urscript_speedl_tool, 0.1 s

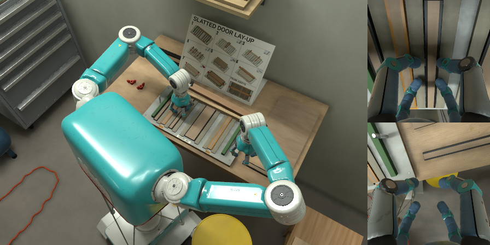R 203 1071 549, 1 100 -1, -3 -1 -100, 45, tips 0 -29 123, 29 0 123, 0 29 123, -29 0 123. L -43 1168 834, 0 100 0, 98 0 21, 36, tips 0 25 122, 25 0 121, 0 -25 122, -25 0 121. Base. Camera 2005, -2 84 55, 100 3 0

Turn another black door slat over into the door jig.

speedl(in_tool([0.000, 0.000, 0.000, 0.00, 0.00, 0.00]), a=5) # right
rq_move(163) # right
set_thumb([0.000, 0.000, 0.000]) # right
set_index([0.000, 0.000, 0.000]) # right
set_middle([0.000, 0.000, 0.000]) # right
set_ring([0.000, 0.000, 0.000]) # right
speedl(in_tool([0.013, -0.010, -0.033, 0.00, 0.00, 0.00]), a=5) # left
rq_move(170) # left
set_thumb([0.000, 0.000, 0.000]) # left
set_index([0.014, 0.000, 0.000]) # left
set_middle([0.000, 0.000, 0.000]) # left
set_ring([-0.012, 0.000, 0.000]) # left
set_base([0.000, 0.000, 0.00])
